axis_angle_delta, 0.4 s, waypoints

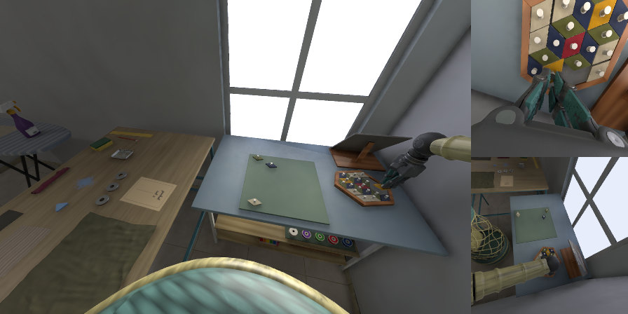R 868 -396 82, 0 1 -100, 93 37 0, 10. Camera 126 36 670, 67 33 -67, 45 -89 0

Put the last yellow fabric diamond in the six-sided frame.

position: 0.5 -1.1 -1.9; rotation: -0.26 -0.13 -0.96 1.6; gripper: 0.0
